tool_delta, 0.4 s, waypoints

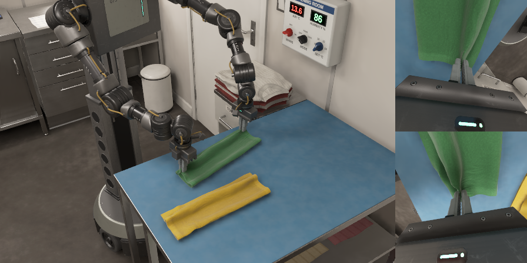R -105 1096 1296, -6 100 6, 69 8 -72, 5. L 157 1096 1562, -5 100 5, -69 -7 72, 6. Base. Camera 1959, -2 58 82, 100 4 0

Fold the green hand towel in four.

R501506514495500500495 L499494514505501500502 B500500500
